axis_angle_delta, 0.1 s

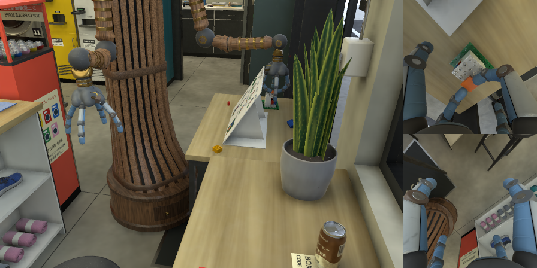R 444 -500 899, 12 0 -99, -70 -71 -8, 195, tips 0 -110 179, 109 0 179, 0 109 179, -109 0 179. L 499 546 843, 0 0 -100, -74 -68 0, 25, tips 0 22 162, 116 0 177, 0 -22 163, -116 0 177. Base. Camera 1656 -921 1487, -70 56 -45, 63 78 0

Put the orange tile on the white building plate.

right position: 0.0 0.0 0.0
left position: 0.0 0.0 -0.3; rotation: -0.91 -0.41 0.02 0.8; gripper: 1.0; thumb: 0.0 -0.5 -0.3; index: 0.0 0.0 0.0; middle: 0.0 0.8 -0.5; ring: 0.0 0.0 0.0
base: 0.0 0.0 0.0
